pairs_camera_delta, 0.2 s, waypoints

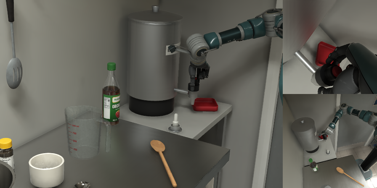R 216 -35 1942, -5 94 34, 26 -32 91, 51, tips 15 14 125, 24 79 125, 6 80 126, -10 40 63, -22 40 56. Base. Camera 776, 3 -94 -35

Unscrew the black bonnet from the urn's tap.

position x=+0 y=+0 z=-1 rotation rx=-0.3 ry=+9.2 rz=+2.6 grip=+1 thumb thumb_x=+0 thumb_y=-1 thumb_z=+0 index index_x=+0 index_y=+0 index_z=+0 middle middle_x=+0 middle_y=+0 middle_z=+0 ring ring_x=+0 ring_y=+0 ring_z=+2 little little_x=+0 little_y=+0 little_z=+2 | base forward=+0 left=+0 turn_left=+0.0
